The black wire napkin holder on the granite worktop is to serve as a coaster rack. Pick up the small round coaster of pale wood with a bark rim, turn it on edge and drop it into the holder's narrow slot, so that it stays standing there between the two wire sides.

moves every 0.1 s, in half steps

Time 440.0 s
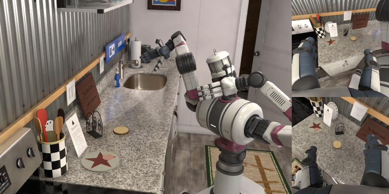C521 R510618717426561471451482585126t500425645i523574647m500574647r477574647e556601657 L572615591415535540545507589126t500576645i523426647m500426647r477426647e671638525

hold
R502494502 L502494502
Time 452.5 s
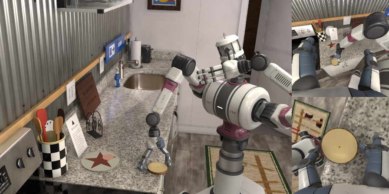C521 R521718597510592462404500473105t500436645i523587641m500558647r477588641e552601648 L572596591416535540546507589126t500576645i523426647m500426647r477426647e678617532

Rt500495500i500511493m500510500r500510493
Ri500512492m500507500r500512491
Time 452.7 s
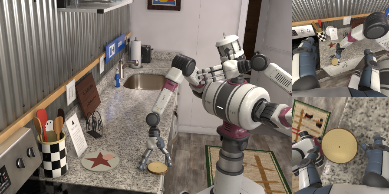C521 R521718597510592462404500473116t500431645i523591638m500565647r477591639e552601648 L572596591416535540546507589126t500576645i523426647m500426647r477426647e678617532

Ri500508493r500510492
Ri500505495r500505495
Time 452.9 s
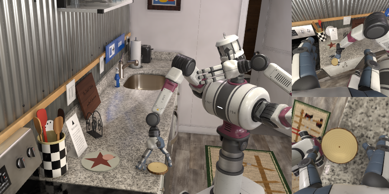C521 R521718597510592462404500473119t500431645i523597634m500567647r477597634e552601648 L572596591416535540546507589126t500576645i523426647m500426647r477426647e678617532

R500492500i500505495r500507494e499494506
R500480500t500501499i500505496m500499500r500506495e495486516
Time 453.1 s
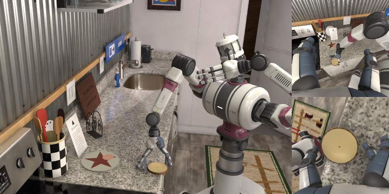C521 R521718597510592462404500473119t500431645i523599631m500567647r477597634e552600648 L572596591416535540546507589126t500576645i523426647m500426647r477426647e678617532

R506466499496500504500t500509499m500491500e504472524
R512456501493500511500t500512500m500488500e517460529
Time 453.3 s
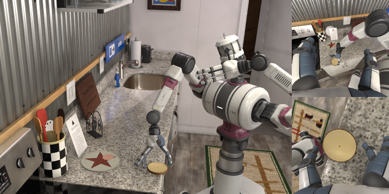C521 R521715597509592461404498473115t500433645i523603629m500565647r477602630e552598651 L571596591416535540546507589126t500576645i523426647m500426647r477426647e678617532

R520454500490498519500m500488500e512452543
R526464498485496530500t500507500m500488500e473456575
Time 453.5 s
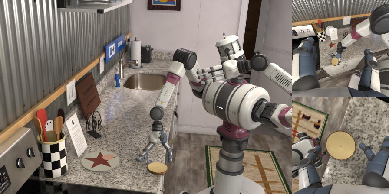C521 R523710597503591458404491473099t500440645i523603629m500557647r477602629e554592655 L572596591416535540546507589126t500576645i523426647m500426647r477426647e678617532

R530474499483496536500t500506500m500488500e403484621
R533482505485496537500t500505500m500488500e356530638
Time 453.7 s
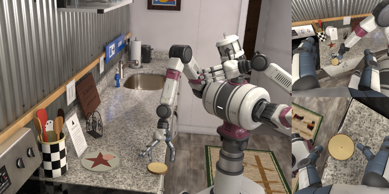C521 R527707596492587452407477472090t500443645i523603629m500550647r477603629e545590667 L572596591416535541546507589126t500576645i523426647m500426647r477426647e678617531

R531484505485498537500t500506500m500488500e375558602
R530486497484498540500t500508500m500488500e422560543
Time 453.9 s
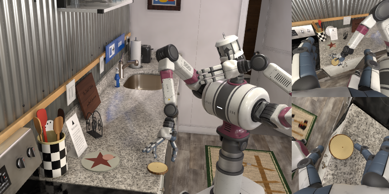C521 R530705597482583448411463473080t500446645i523603629m500543647r477603629e531596678 L571596592416535540546507589126t500576645i523426647m500426647r477426647e678617531

R544498494484498546500t500509500m500488500e451564490
R552510495483500552500t500510500m500488500e467576447
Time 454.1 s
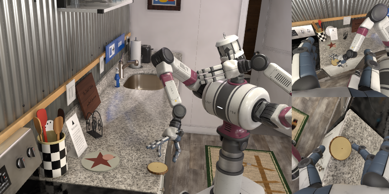C521 R534704597469576443419448474069t500450645i523603629m500537647r477603629e526602678 L572596591416535540546507589126t500576645i523426647m500426647r477426647e678617532

R552524495483502554500t500509500m500488500e484592409
R548536496485502554500t500509500m500489500e513594380
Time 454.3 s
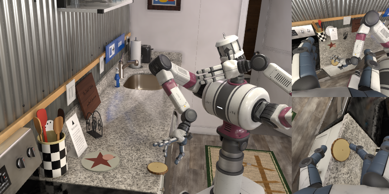C521 R539706596455565439430432478057t500455645i523603629m500530647r477603629e524611669 L571596592416535540546507589126t500576645i523426647m500426647r477426647e678617532

R540548494489504553500t500508500m500495500
R528556493491506555500t500511500m500496500
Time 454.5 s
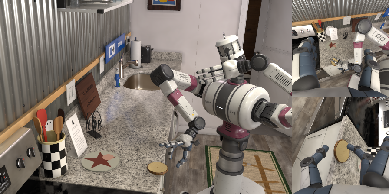C521 R543710596443552436444419483047t500460645i523603629m500524647r477603629e528621656 L572596591416535540546507589126t500576645i523426647m500426647r477426647e678617532

R507556491491508557500t500512500
R489550489493508555500t500512499
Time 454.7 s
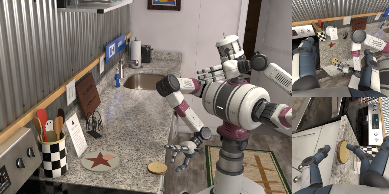C521 R544716595433538437461409487041t500465646i523603629m500523647r477603629e536631643 L572596591416535540546507589126t500576645i523426647m500426647r477426647e678617532

R473536488494508547500t500502499i500499501m500497499e538584450
R463522489495508537500t500504499i500497503m500492498r500498501e507570483
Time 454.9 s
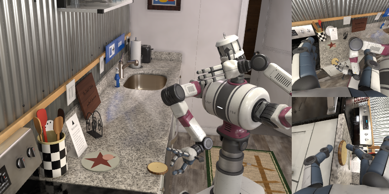C521 R541719593425524438478403490034t500471645i523603629m500523647r477603629e540640637 L572596591416535540546507589126t500576645i523426647m500426647r477426647e678617532

R461512491498506522500t500501500i500499500m500499500r500500499
R467506493499504512500t500505499i500499501m500496499r500499500
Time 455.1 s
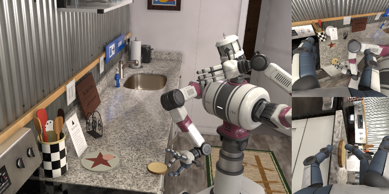C521 R537721592422516439486401492030t500471645i523602630m500518645r477601631e540645637 L571596591416535540546507589126t500576645i523426647m500426647r477426647e678617532

R475500494t500503500i500501499m500504501r500502499
R484500495500500502500t500501500m500501500
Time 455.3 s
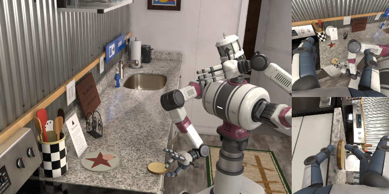C521 R534721592421514440489401492028t500473644i523600631m500519646r477602629e540645637 L572596591416535540546507589126t500576645i523426647m500426647r477426647e678617532

Rt500503499i500501499m500496499r500499501
Rt500501500i500502498m500501500r500500501
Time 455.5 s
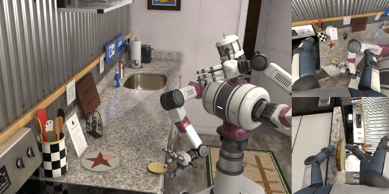C521 R533721591421514440489401492029t500473645i523601631m500520646r477602629e539645637 L571596591416535540546507589126t500576645i523426647m500426647r477426647e678617532

Rt500504499i500501499m500496499r500498502
Rt500502501i500503497m500505501r500501499
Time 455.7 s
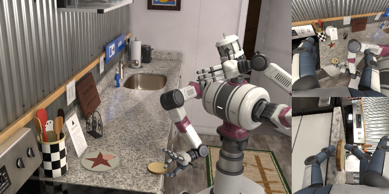C521 R533721591421514440489401492026t500475644i523600631m500519645r477602629e539645637 L572596591416535540546507589126t500576645i523426647m500426647r477426647e678617532

Rt500503501i500502498m500498501
Rt500503501m500498501
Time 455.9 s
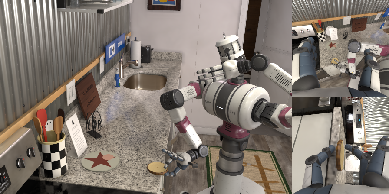C521 R533721592421514440489401492026t500476645i523600631m500520646r477601631e539645637 L572596591416535540546507589126t500576645i523426647m500426647r477426647e678617532

Rt500504500
Rt500505500i500503497m500495500
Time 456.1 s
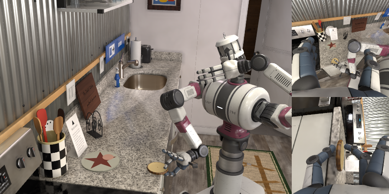C521 R533721591421514440489401492022t500478645i523599632m500517646r477600632e539645637 L572596591416535540546507589126t500576645i523426647m500426647r477426647e678617531

Rt500505500m500495500
Rt500505500
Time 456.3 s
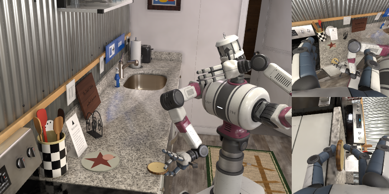C521 R533721592421514440489401492017t500480645i523599632m500515646r477600632e539645637 L572596591416535540546507589126t500576645i523426647m500426647r477426647e678617532

Rt500505500m500495500
Rt500505500m500495500
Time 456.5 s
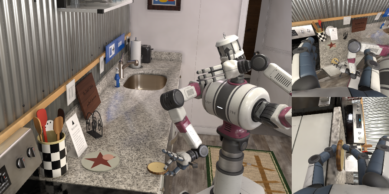C521 R533721591421514440489401492012t500483645i523599632m500512646r477600632e539645637 L572596591416535540546507589126t500576645i523426647m500426647r477426647e678617532

Rt500505500m500495500
Rt500501500m500499500
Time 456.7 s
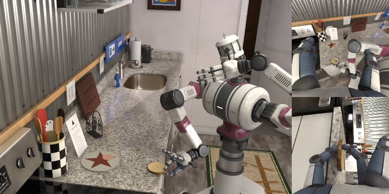C521 R533721591421514440489401492009t500484645i523599632m500511647r477600632e539645637 L572596591416535540546507589126t500576645i523426647m500426647r477426647e678617532

Rt500508497i500502498m500487494r500501499
Rt500516492i500499501m500476486r500498501
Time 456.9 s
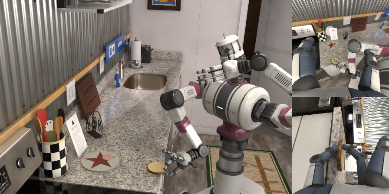C521 R533721591421514440489401492008t500485645i523599632m500510647r477599632e539645637 L572596591416535540546507589126t500576645i523426647m500426647r477426647e678617532

R498496500t500521489i500496504m500470481r500495504
R496486502t500520490i500494505m500472483r500494504
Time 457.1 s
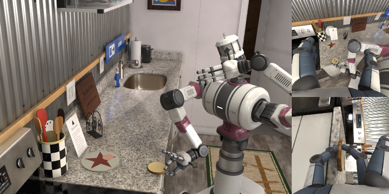C521 R533720592421514440489401492005t500486644i523597634m500509646r477595635e539644637 L572596591416535540546507589126t500576645i523426647m500426647r477426647e678617531

R490470505502502498500t500520490i500494505m500471483r500496503
R479450512510504495500i500494504r500497502
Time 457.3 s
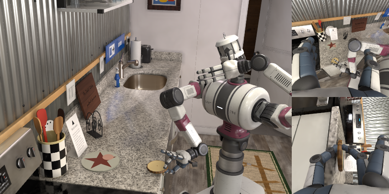C521 R532718592421514440488401491005t500487644i523594637m500509646r477590639e538641638 L572596591416535540546507589126t500576645i523426647m500426647r477426647e678617531

R466432521519510490500t500519491
R451418535532518481500
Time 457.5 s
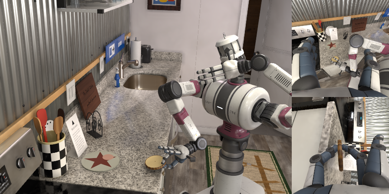C521 R529711594420521444485402485005t500487644i523588641m500509646r477588641e536632643 L572596591416535540546507589126t500576645i523426647m500426647r477426647e678617531

R438412548544522474500
R431414556547522470500
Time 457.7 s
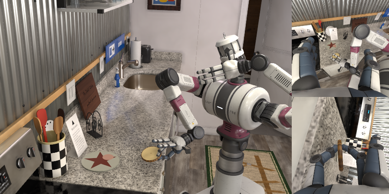C521 R522702599418536455475407472005t500487644i523585643m500509646r477587642e532617653 L572596591416535540546507589126t500576645i523426647m500426647r477426647e678617531

R427422563545520470500e474394635
R424428567540516472500
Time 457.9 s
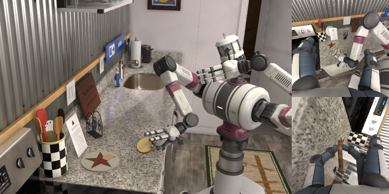C521 R515694606421552468462417459005t500487644i523584643m500509646r477587642e529605668 L572596591416535540546507589126t500576645i523426647m500426647r477426647e678617531

R418434572536514475500
R415440576532512477500e491458617
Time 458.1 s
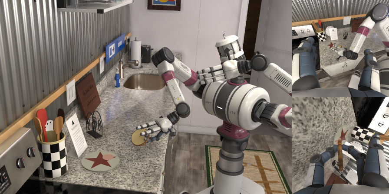C521 R506687614425562479453427451005t500487644i523584643m500509646r477587642e528598681 L571596591416535540546507589126t500576645i523426647m500426647r477426647e678617531

R413444578528510479500e490476609
R411452582526510480500e491488599
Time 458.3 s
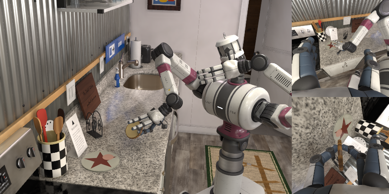C521 R497681622429570489445436446005t500487644i523584643m500509646r477587642e526596693 L572596591416535540546507589126t500576645i523426647m500426647r477426647e678617531

R411456584524508480500e492500587
R409462585524508482500e491508573
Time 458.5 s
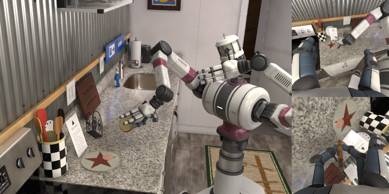C521 R488677631435576497439445443005t500487644i523584643m500509646r477587642e525595703 L572596591416535540546507589126t500576645i523426647m500426647r477426647e678617531

R407466585525508484500e491512559
R407470585523506484500e490516549
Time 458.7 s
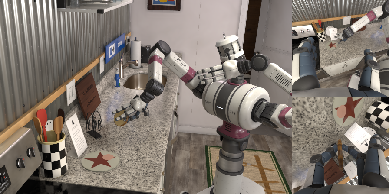C521 R478673640440580505434454440005t500487644i523584643m500509646r477587642e524597710 L572596591416535540546507589126t500576645i523426647m500426647r477426647e678617531

R407476587521506484500e489518539
R405482587521506484500e487522529
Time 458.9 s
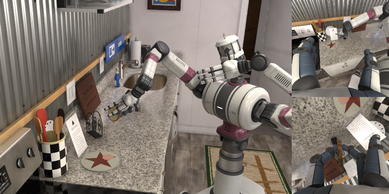C521 R468671650446583512430463439005t500487644i523584643m500509646r477587642e523599715 L572596591416535540546507589126t500576645i523426647m500426647r477426647e678617531

R407488585519506484500e484526520
R415494578515504487500
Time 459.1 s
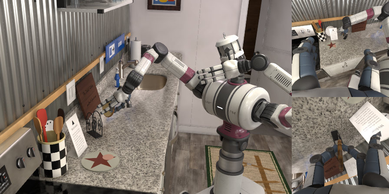C521 R459669659452585519426472438005t500487644i523584643m500509646r477587642e521602717 L572596591416535540546507589126t500576645i523426647m500426647r477426647e678617531

R426496567513504491500
R441500554511504493500
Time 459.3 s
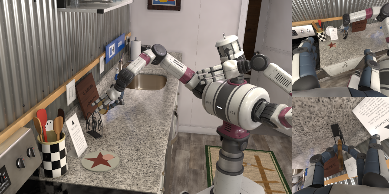C521 R450669666456587523425478438005t500487644i523584643m500509646r477587642e520604718 L571596591416535540546507589126t500576645i523426647m500426647r477426647e678617531

R455500540508502495500
R468502527504500498500
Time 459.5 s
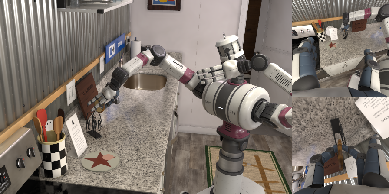C521 R445669671458587526423482438005t500487644i523584643m500509646r477587642e519605717 L572596591416535540546507589126t500576645i523426647m500426647r477426647e678617531

R480500518502500500500
R491500509
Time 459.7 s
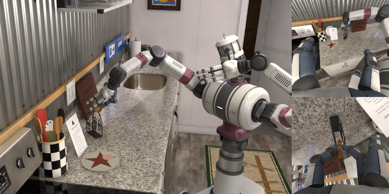C521 R443669673459587527423483438005t500487644i523584643m500509646r477587642e518606717 L571596591416535540546507589126t500576645i523426647m500426647r477426647e678617531

R498500502502500502500
hold
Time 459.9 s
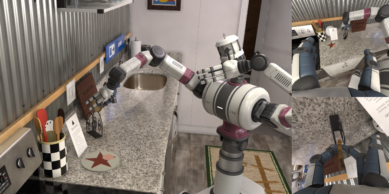C521 R443669673458587527423483438005t500487644i523584643m500509646r477587642e518606717 L572596591416535540546507589126t500576645i523426647m500426647r477426647e678617531

hold
R504518498e494510505
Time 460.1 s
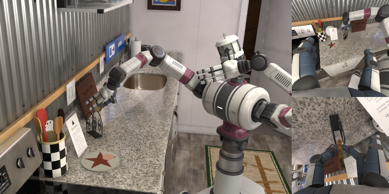C521 R443669673458586528423483438005t500487644i523584643m500509646r477587642e518606717 L572596591416535540546507589126t500576645i523426647m500426647r477426647e678617531

R506538495500498500500
R502568496
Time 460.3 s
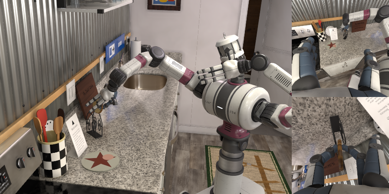C521 R443673673458586527424483438005t500487644i523584643m500509646r477587641e517608717 L572596591416535540546507589126t500576645i523426647m500426647r477426647e678617532

R496586498
R494598499e479538492
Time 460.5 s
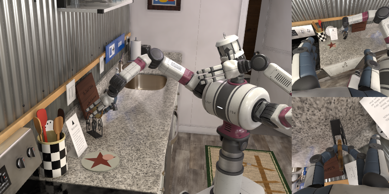C521 R443682673458586527424483437005t500487644i523584643m500509646r477587641e516610716 L572596591416535540546507589126t500576645i523426647m500426647r477426647e678617531

R492596501e477544494
R492588505e481538492
